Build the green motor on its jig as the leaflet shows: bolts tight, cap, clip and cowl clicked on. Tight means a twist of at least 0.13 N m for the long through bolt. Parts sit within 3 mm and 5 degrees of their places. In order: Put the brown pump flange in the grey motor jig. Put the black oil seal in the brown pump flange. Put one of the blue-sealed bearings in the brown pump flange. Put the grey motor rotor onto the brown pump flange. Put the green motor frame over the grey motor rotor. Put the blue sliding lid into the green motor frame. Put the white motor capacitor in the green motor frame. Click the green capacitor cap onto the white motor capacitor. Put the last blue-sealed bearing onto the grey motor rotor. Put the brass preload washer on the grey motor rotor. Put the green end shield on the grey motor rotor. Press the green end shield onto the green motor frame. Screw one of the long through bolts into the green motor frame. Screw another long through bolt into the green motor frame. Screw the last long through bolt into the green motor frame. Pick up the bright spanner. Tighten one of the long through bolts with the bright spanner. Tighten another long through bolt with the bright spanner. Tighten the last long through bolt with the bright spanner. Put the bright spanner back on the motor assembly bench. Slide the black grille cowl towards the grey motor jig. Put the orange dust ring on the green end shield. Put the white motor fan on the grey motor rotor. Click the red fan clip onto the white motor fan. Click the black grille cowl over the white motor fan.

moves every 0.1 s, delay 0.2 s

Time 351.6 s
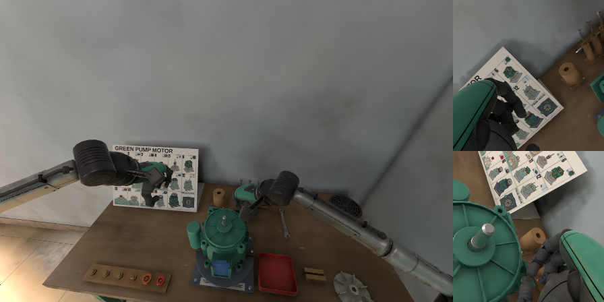C534 R511619334500600500437500578002t520535606i518559608m507545571r490541563l479540557e595580266 L451592331500600500475500403021t517478606i517428607m507457574r490460566l479461560e376554257

Rt490501500i509497500
Rt492502500i507496500
Rt498504500i502494499
Rt504509498i496491497
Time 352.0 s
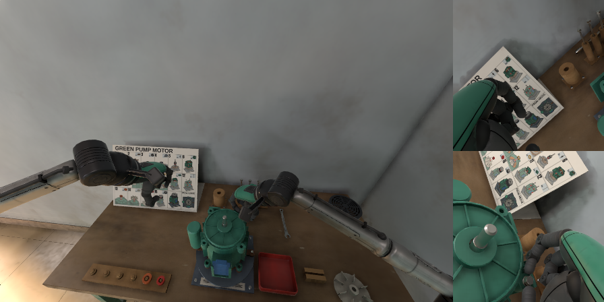C534 R511619334500600500437500577005t513533606i525560608m507545571r490541563l479540557e595580266 L451592331500600500475500403021t517478606i517428607m507457574r490460566l479461560e376554257

Rt507512496i494489495
Rt507508497
hold
Rt507507496i494491494
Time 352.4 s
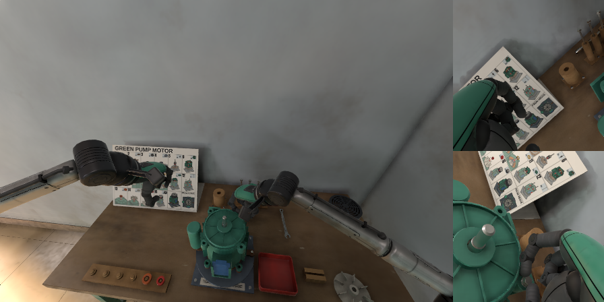C534 R511619334500600500437500578000t511538606i527555608m507545571r490541563l479540557e595580266 L451592331500600500475500403021t517478606i517428607m507457574r490460566l479461560e376554257

hold
Rt508508495
hold
Rt507510494
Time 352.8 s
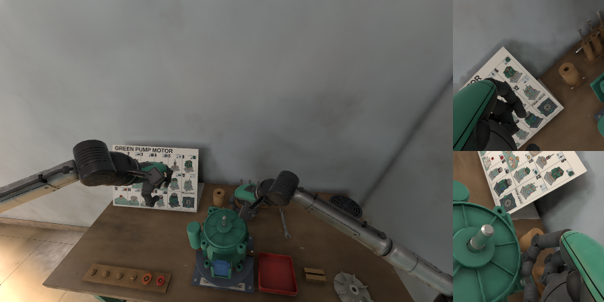C534 R511619334500600500437500578000t514537607i523556609m507545571r490541563l479540557e595580266 L451592331500600500475500403021t517478606i517428607m507457574r490460566l479461560e376554257

hold
hold
Rt502498500i495500499
Rt502497500i495503499
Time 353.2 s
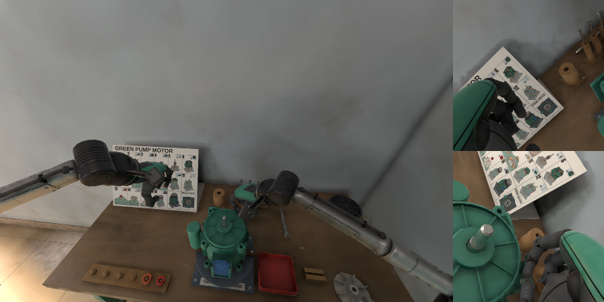C534 R511619334500600500437500578000t518536606i523557609m507545571r490541563l479540557e595580266 L451592331500600500475500403021t517478606i517428607m507457574r490460566l479461560e376554257

Rt502496500i496504499
Rt499497500i501503499
Rt494499500i505501500
Rt490501500i508499500
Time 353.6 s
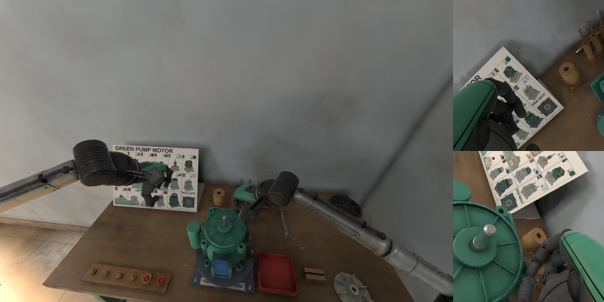C534 R511619334500600500437500578004t520533606i518560608m507545571r490541563l479540557e595580266 L451592331500600500475500403021t517478606i517428607m507457574r490460566l479461560e376554257

Rt490502500i508497500
Rt495503500i504496499
Rt502507499i498492498
Rt507511497i495489496
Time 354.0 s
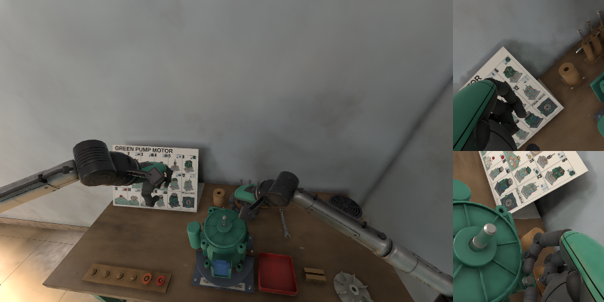C534 R511619334500600500437500578003t509534606i527559608m507545571r490541563l479540557e595580266 L451592331500600500475500403021t517478606i517428607m507457574r490460566l479461560e376554257

Rt507511496i494489495
Rt508508496
Ri495490494
Rt508509495i498490494
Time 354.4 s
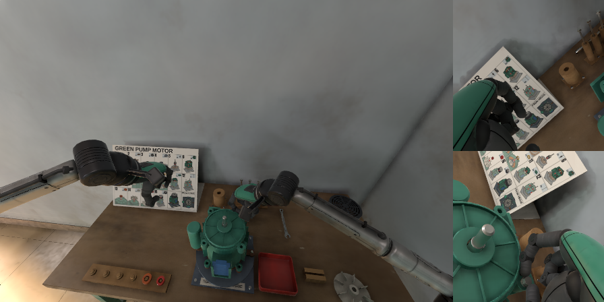C534 R511619334500600500437500578000t511537607i526556609m507545571r490541563l479540557e595580266 L451592331500600500475500403021t517478606i517428607m507457574r490460566l479461560e376554257

hold
Rt505509494i498489493
Rt506510494
hold
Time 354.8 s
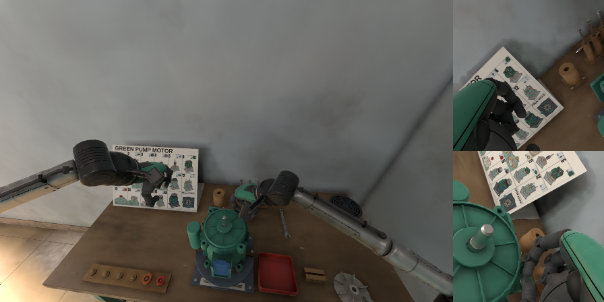C534 R511619334500600500437500578000t516537607i523557610m507545571r490541563l479540557e595580266 L451592331500600500475500403021t517478606i517428607m507457574r490460566l479461560e376554257

hold
hold
Rt502498499i498502498
Rt502496499i498504498
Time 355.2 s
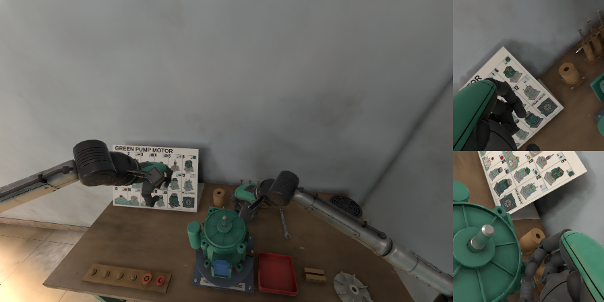C534 R511619334500600500437500578000t518536607i520557610m507545571r490541563l479540557e595580266 L451592331500600500475500403021t517478606i517428607m507457574r490460566l479461560e376554257

Rt501496500i499504499
Rt496498500i503502500
Rt492500500i508499500
Rt490501500i509497500
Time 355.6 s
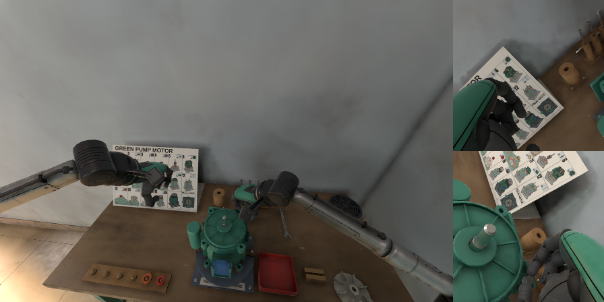C534 R511619334500600500437500577005t520533606i518561608m507545571r490541563l479540557e595580266 L451592331500600500475500403021t517478606i517428607m507457574r490460566l479461560e376554257

Rt493502500i506496500
R500500500t499505500i500494499
Rt504509498i495490497
Rt507512496i494489495
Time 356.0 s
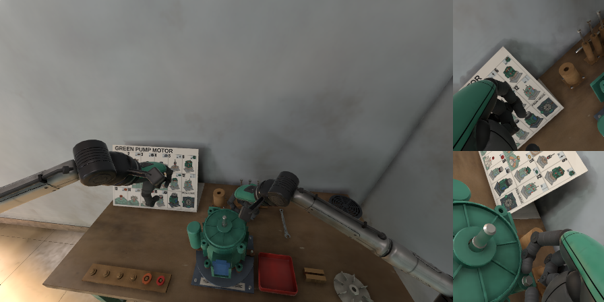C534 R511619334500600500437500578002t509534606i528558608m507545571r490541563l479540557e595580266 L451592331500600500475500403021t517478606i517428607m507457574r490460566l479461560e376554257

Rt508508497
hold
Rt508508496
Rt507508495
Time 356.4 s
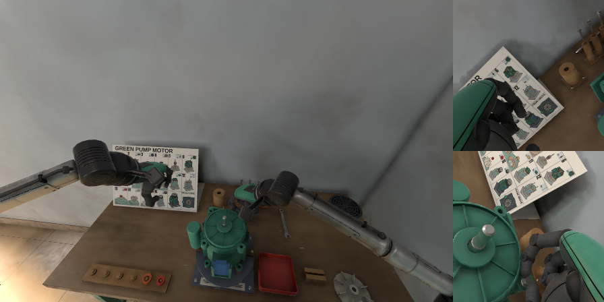C534 R511619334500600500437500578000t512538607i526555609m507545571r490541563l479540557e595580266 L451592331500600500475500403021t517478606i517428607m507457574r490460566l479461560e376554257

Rt507509494i494490493
Rt507509494
hold
Rt505510494i502490494
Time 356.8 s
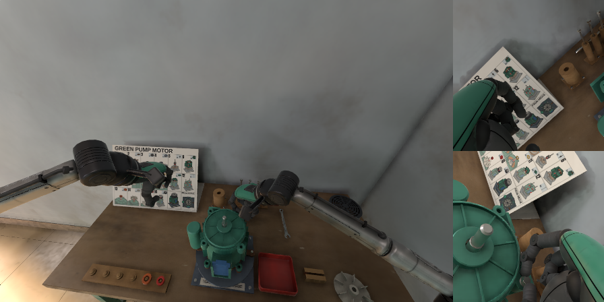C534 R511619334500600500437500578000t516536607i520557609m507545571r490541563l479540557e595580266 L451592331500600500475500403021t517478606i517428607m507457574r490460566l479461560e376554257

hold
Rt502498500i500501499
Rt502497500i500504499
Rt501496500
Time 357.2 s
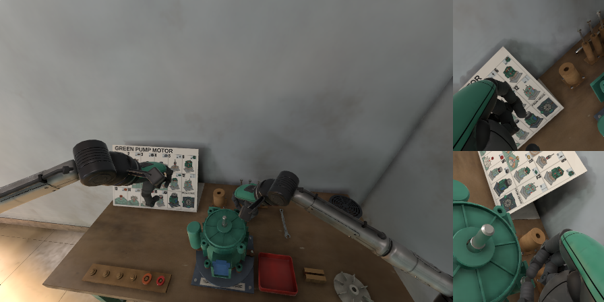C534 R511619334500600500437500578000t519536606i518557609m507545571r490541563l479540557e595580266 L451592331500600500475500403021t517478606i517428607m507457574r490460566l479461560e376554257

Rt498497500i502503500
Rt493499500i506500500
Rt490501500i508498500
Rt491502501i508497500
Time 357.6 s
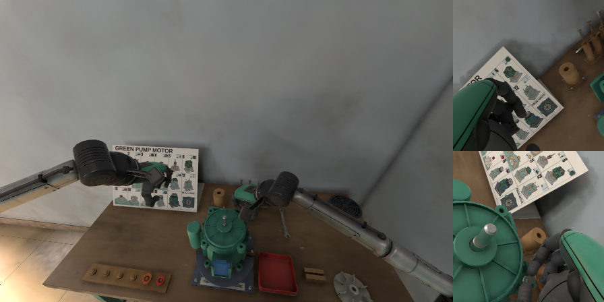C534 R511619334500600500437500578006t519533606i520561608m507545571r490541563l479540557e595580266 L451592331500600500475500403021t517478606i517428607m507457574r490460566l479461560e376554257

Rt496503500i503495499
Rt503508498i498492497
Rt507511496i494489495
Rt508508497i494490495
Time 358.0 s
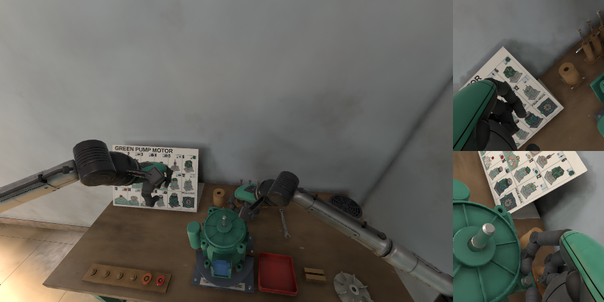C534 R511619334500600500437500578000t509535606i527557607m507545571r490541563l479540557e595580266 L451592331500600500475500403021t517478606i517428607m507457574r490460566l479461560e376554257

hold
Rt508508496
hold
Rt506509495
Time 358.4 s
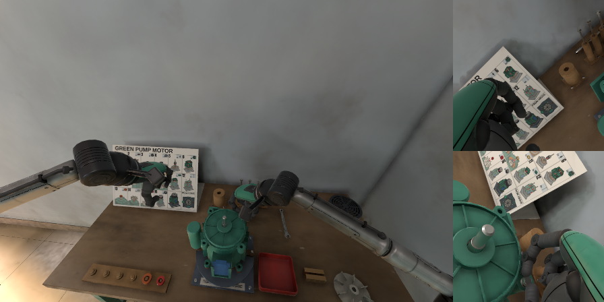C534 R511619335500600500437500578000t513537606i524556609m507545571r490541563l479540557e595580266 L451592331500600500475500403021t517478606i517428607m507457574r490460566l479461560e376554257

Rt506509495
Rt507510494
hold
hold
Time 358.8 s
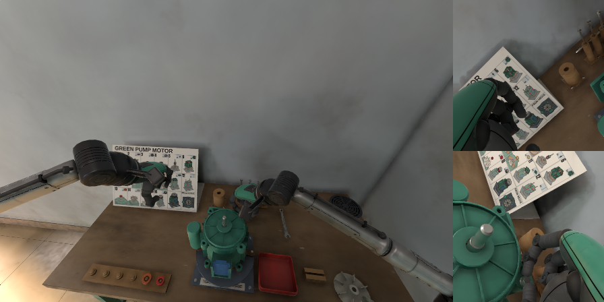C534 R511619335500600500437500578000t515537607i524556609m507545571r490541563l479540557e595580266 L451592331500600500475500403021t517478606i517428607m507457574r490460566l479461560e376554257

Rt503498499i494500499
Rt504497499i494503499
Rt503496499i495505499
Rt500497500i499504500
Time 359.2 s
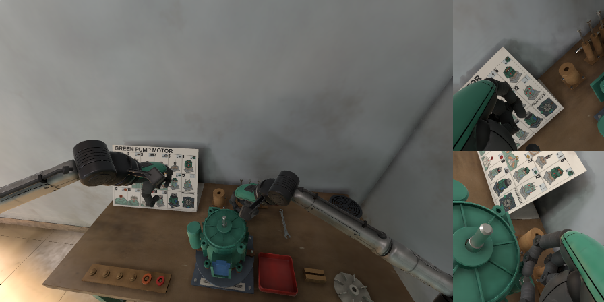C534 R511619334500600500437500578001t518535606i521558609m507545571r490541563l479540557e595580266 L451592331500600500475500403021t517478606i517428607m507457574r490460566l479461560e376554257

Rt495499500i504502500
Rt491501500i508498500
Rt490502501i509496500
R500499500t494503500i505495499
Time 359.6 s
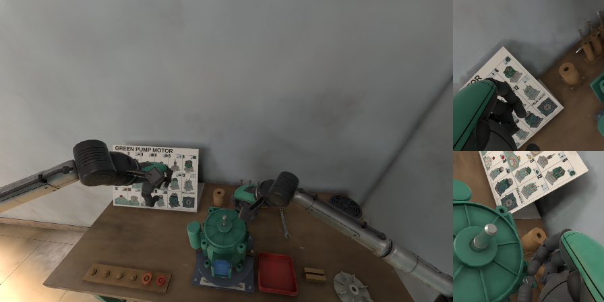C534 R511619334500600500437500578006t517532606i521562608m507545571r490541563l479540557e595580266 L451592331500600500475500403021t517478606i517428607m507457574r490460566l479461560e376554257

Rt500506499i499493498
Rt506510497i495490496
Rt507511496i494489495
Rt508507497i495491495
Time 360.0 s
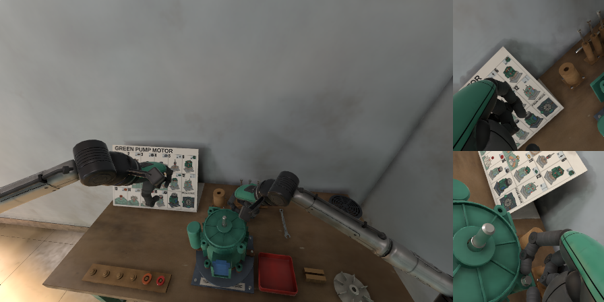C534 R511619334500600500437500578000t510536606i527556607m507545571r490541563l479540557e595580266 L451592331500600500475500403021t517478606i517428607m507457574r490460566l479461560e376554257

hold
Rt507508496
Rt506508496
Rt506508495
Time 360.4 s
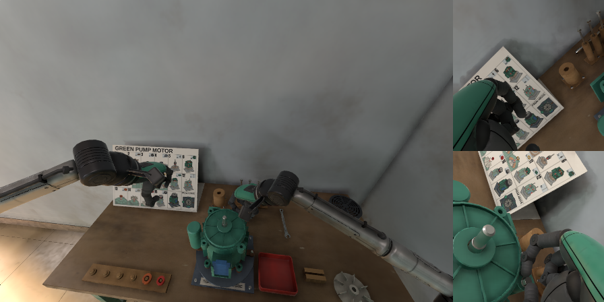C534 R511619334500600500437500578000t514537606i525556609m507545571r490541563l479540557e595580266 L451592331500600500475500403021t517478606i517428607m507457574r490460566l479461560e376554257

Rt506509495i495490493
Rt506509495
Ri498489493
Ri502490495
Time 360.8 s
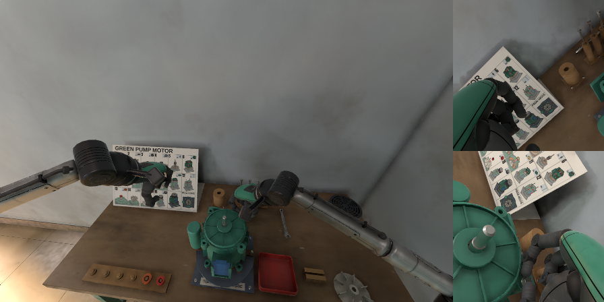C534 R511619334500600500437500577000t517537606i519557609m507545571r490541563l479540557e595580266 L451592331500600500475500403021t517478606i517428607m507457574r490460566l479461560e376554257

Rt502498500i500501500
Rt502496500i499505500
Rt501496500
Rt497497500i503503499
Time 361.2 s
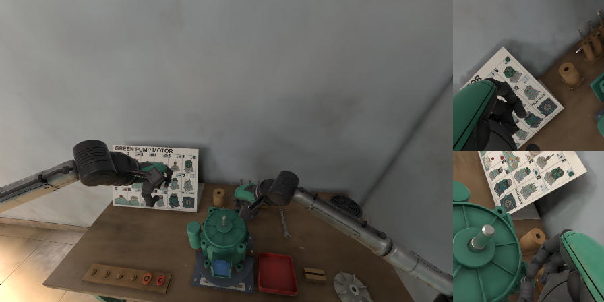C534 R511619334500600500437500577000t519536606i518557609m507545571r490541563l479540557e595580266 L451592331500600500475500403021t517478606i517428607m507457574r490460566l479461560e376554257

Rt493500500i507500499
Rt490501500i509497500
Rt492502500i507496500
Rt497504499i501494499
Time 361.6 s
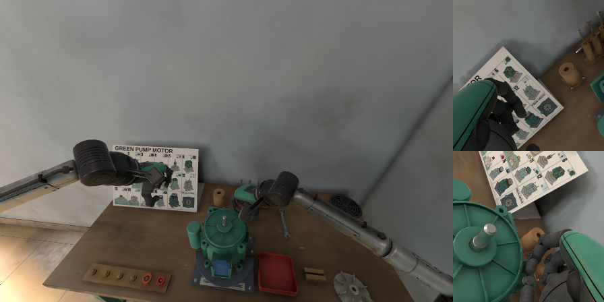C534 R511619334500600500437500578005t515533606i523561608m507545571r490541563l479540557e595580266 L451592331500600500475500403021t517478606i517428607m507457574r490460566l479461560e376554257

Rt503509498i496491497
Rt507512496i494489495
Rt508508498
hold
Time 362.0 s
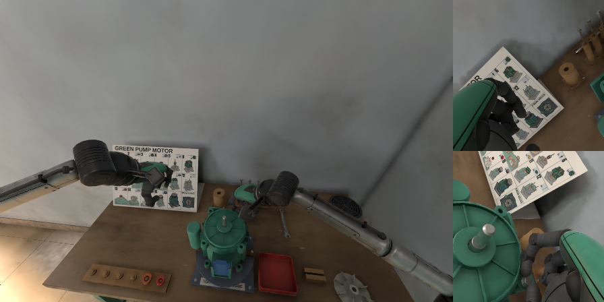C534 R511619334500600500437500578000t511538605i526555608m507545571r490541563l479540557e595580266 L451592331500600500475500403021t517478606i517428607m507457574r490460566l479461560e376554257

Rt508507496
Rt507508495i495490493
Rt507508495
hold
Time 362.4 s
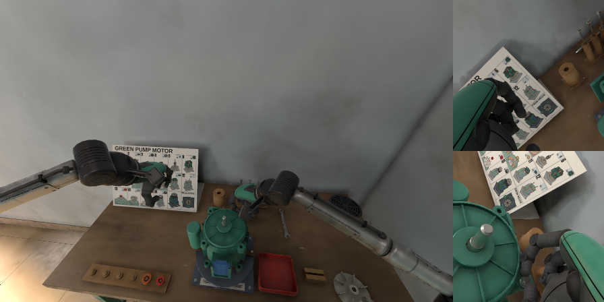C534 R511619334500600500437500578000t514537606i526556609m507545571r490541563l479540557e595580266 L451592331500600500475500403021t517478606i517428607m507457574r490460566l479461560e376554257

Rt507509494
Rt507510494
Ri495491495
Rt504498500i493502500
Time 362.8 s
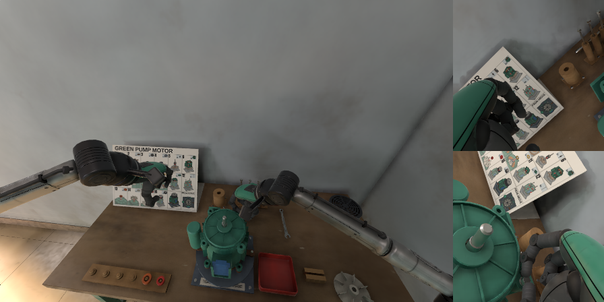C534 R511619335500600500437500578000t516537606i526555608m507545571r490541563l479540557e595580266 L451592331500600500475500403021t517478606i517428607m507457574r490460566l479461560e376554257

Rt503497500i494505500
Rt502496500i497505500
Rt499497500i501504500
Rt494499500i505501500
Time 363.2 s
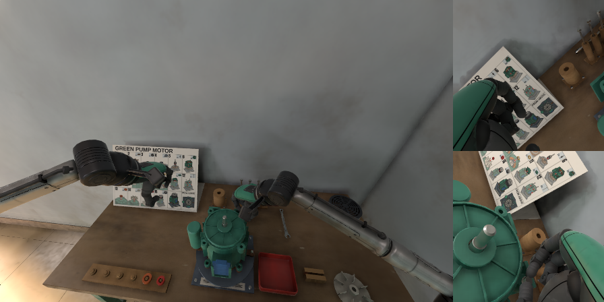C534 R511619334500600500437500577004t520534606i518560608m507545571r490541563l479540557e595580266 L451592331500600500475500403021t517478606i517428607m507457574r490460566l479461560e376554257

R500499500t491501500i509498500
Rt490502500i508496500
Rt495503500i504495499
Rt501506499i498493498
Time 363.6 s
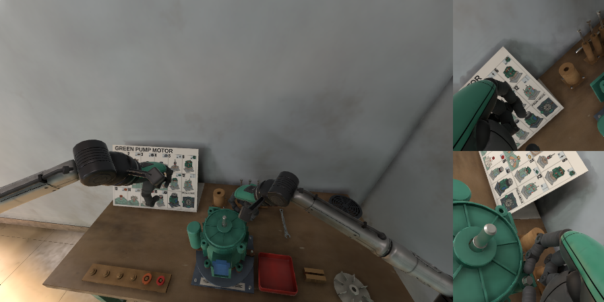C534 R511619334500600500437500578003t511534606i527559608m507545571r490541563l479540557e595580266 L451592331500600500475500403021t517478606i517428607m507457574r490460566l479461560e376554257

Rt506510496i494489495
Rt507511496i494489495
Rt508508497i495490495
hold
